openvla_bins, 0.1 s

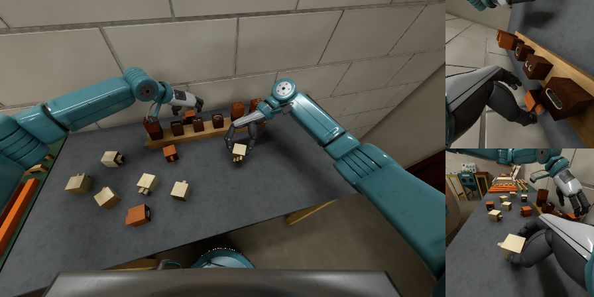R 54 4 497, -15 96 23, -97 -18 13, 34, tips 15 20 124, 22 69 125, 4 69 126. L -142 -152 603, -15 15 98, -95 24 -18, 75, tips 15 -2 125, 21 -91 126, 4 -92 126. Base. Camera 459, 0 -61 -79

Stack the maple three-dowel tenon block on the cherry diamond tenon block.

130 120 125 132 129 129 51 128 128 128 128 128 128 128 128 128 128 128 128 128 128 128 198 128 128 128 128 128 128 128 128 128 128 128 128
